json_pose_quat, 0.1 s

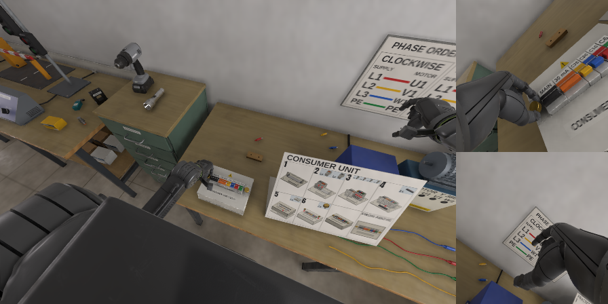R 583 -275 1192, 46 0 -89, 89 0 46, 42, tips 13 2 104, 13 77 105, 5 37 63, -8 34 56, -18 33 50. L 392 229 859, 0 0 -100, -100 -1 0, 5, tips 7 -26 105, 19 -50 106, 6 -38 58, -8 -34 53, -18 -34 47. Base. Head 22 55. Camera 119 26 1506, 53 22 -82, 37 -93 0
{"right": {"position": [0.583, -0.275, 1.192], "rotation": [0.168, 0.686, 0.687, 0.171], "gripper": 0.042, "thumb": [0.013, 0.002, 0.104], "index": [0.013, 0.077, 0.105], "middle": [0.005, 0.037, 0.063], "ring": [-0.008, 0.034, 0.056], "little": [-0.018, 0.033, 0.050]}, "left": {"position": [0.392, 0.229, 0.859], "rotation": [0.000, -0.710, 0.704, 0.001], "gripper": 0.005, "thumb": [0.007, -0.026, 0.105], "index": [0.019, -0.050, 0.106], "middle": [0.006, -0.038, 0.058], "ring": [-0.008, -0.034, 0.053], "little": [-0.018, -0.034, 0.047]}, "base": [0.000, 0.000, 0.000], "head": [0.383, 0.960]}

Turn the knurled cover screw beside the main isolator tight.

{"right": {"position": [0.584, -0.274, 1.192], "thumb": [0.013, 0.003, 0.105], "little": [-0.018, 0.033, 0.051]}, "left": {"position": [0.393, 0.229, 0.858], "gripper": 0.000, "thumb": [0.009, -0.041, 0.102], "index": [0.018, -0.037, 0.102], "middle": [0.006, -0.038, 0.057]}}
